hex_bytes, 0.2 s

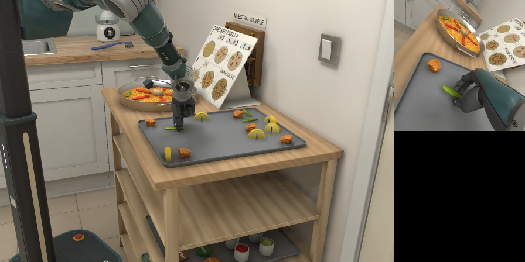R -55 500 1262, 0 100 0, 0 0 100, 12, tips 15 32 124, 24 60 125, 6 59 126, -10 40 62, -21 39 56. Base. Camera 519, 0 38 93, 100 -1 0

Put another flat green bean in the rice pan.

800800800800800800FFF80080080080080080080B8097F380180C7F97FD80E7EC800800800
